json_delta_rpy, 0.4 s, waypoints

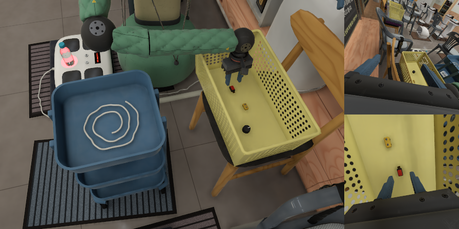R 577 319 524, 15 5 -99, 29 -96 0, 44. L 568 631 892, 89 -14 -43, -11 -99 9, 110. Camera 1242 13 1471, -47 4 -88, 4 100 2

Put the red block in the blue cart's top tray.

{"right": {"position": {"x": 4.7, "y": 6.3, "z": -56.1}, "rotation": {"roll": -0.1, "pitch": 0.1, "yaw": 0.5}}, "left": {"position": {"x": -0.1, "y": 0.0, "z": 0.1}, "rotation": {"roll": 0.1, "pitch": -0.1, "yaw": 0.0}}}
